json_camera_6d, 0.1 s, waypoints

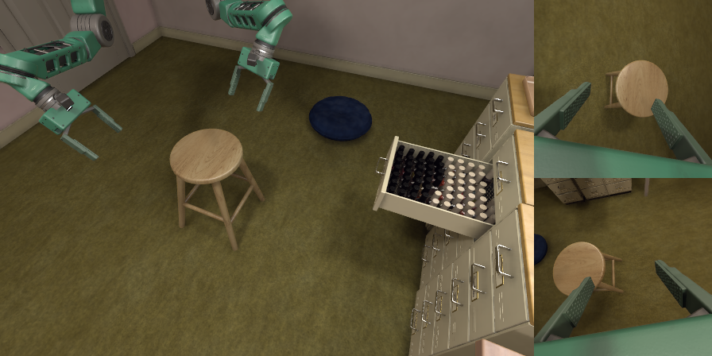R -453 -103 795, 60 61 52, -26 76 -60, 104. L -66 -250 899, -36 80 48, -80 -53 28, 104. Base. Camera 774, -4 -63 -78
{"right": {"position": [-0.453, -0.103, 0.795], "rotation": [0.759, -0.222, -0.612, -0.257, 0.761, -0.595], "gripper": 0.104}, "left": {"position": [-0.066, -0.250, 0.899], "rotation": [-0.473, 0.285, -0.834, -0.804, -0.526, 0.276], "gripper": 0.104}, "base": [0.000, 0.000, 0.000]}

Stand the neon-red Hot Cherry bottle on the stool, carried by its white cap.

{"right": {"position": [-0.453, -0.102, 0.795], "rotation": [0.760, -0.222, -0.611, -0.256, 0.761, -0.596], "gripper": 0.104}, "left": {"position": [-0.066, -0.250, 0.898], "rotation": [-0.472, 0.283, -0.835, -0.804, -0.526, 0.277], "gripper": 0.104}, "base": [0.007, 0.015, -0.060]}
